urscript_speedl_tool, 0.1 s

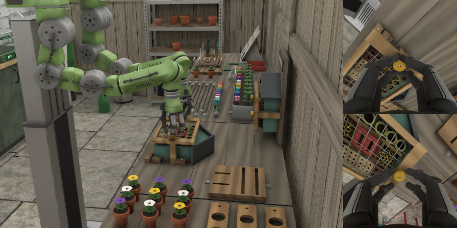R -12 624 1456, 0 100 0, 49 0 -87, 26, tips 18 -21 147, 18 21 147, -18 21 147, -18 -21 146. L 30 642 1690, 0 100 -1, 82 0 57, 0, tips 19 6 145, 18 -8 145, -18 -7 145, -18 6 145. Base. Camera 771, -1 35 94, 100 3 0

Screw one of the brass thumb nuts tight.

speedl(in_tool([0.003, 0.007, 0.042, 0.00, 0.00, 0.00]), a=5) # right
rq_move(203) # right
set_thumb([0.000, 0.000, 0.000]) # right
set_index([0.000, 0.000, 0.000]) # right
set_middle([0.000, 0.000, 0.000]) # right
set_ring([0.000, 0.000, 0.000]) # right
speedl(in_tool([0.000, 0.000, 0.000, 0.00, 0.00, 0.00]), a=5) # left
rq_move(255) # left
set_thumb([0.000, 0.000, 0.000]) # left
set_index([0.000, 0.000, 0.000]) # left
set_middle([0.000, 0.000, 0.000]) # left
set_ring([0.000, 0.000, 0.000]) # left
set_base([0.000, 0.000, 0.00])
